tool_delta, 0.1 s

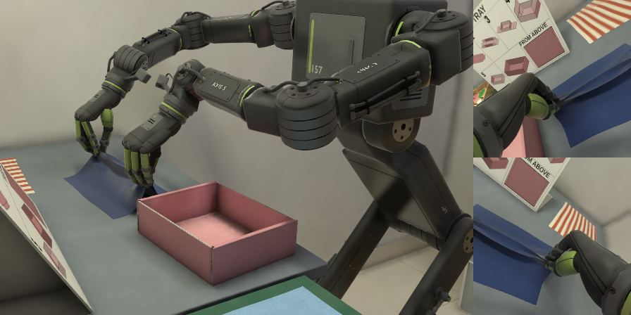R -310 373 1189, 5 100 -8, -81 -1 -58, 0, tips 14 36 125, 20 49 125, 5 50 125, -13 47 122, -28 49 110. L -178 374 1011, -5 100 7, 82 0 58, 0, tips 15 -35 125, 21 -50 125, 3 -49 125, -13 -47 122, -28 -49 109. Base. Camera 438, 1 31 95, 100 -3 0

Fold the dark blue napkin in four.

R502505478500500501500t505533485i499483493m500493496r500500500l500500500 L502493478500500502500t503470487i498517492m501507496r500500500l500499500 B500500500
